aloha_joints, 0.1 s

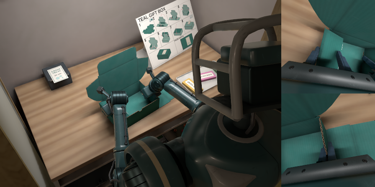R joints 33 -2 -20 66 4 -69 10, 614 -93 18, 48 9 -87, 18 -98 0, 3. L joints 24 0 -20 91 -1 -84 34, 562 118 75, 51 -2 -86, 19 -97 14, 54. Torso joints 502. Base. Camera -182 368 1000, 61 -33 -73, -47 -88 0
[0.420, 0.005, -0.346, 1.587, -0.013, -1.469, 0.585, 0.49, 0.571, -0.043, -0.352, 1.156, 0.070, -1.211, 0.169, 0.02, 0.502, 0.000, 0.000, 0.000]

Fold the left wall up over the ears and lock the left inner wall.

[0.447, -0.009, -0.393, 1.483, -0.068, -1.473, 0.589, 0.48, 0.560, -0.042, -0.354, 1.132, 0.084, -1.179, 0.154, 0.00, 0.501, 0.000, 0.000, 0.000]
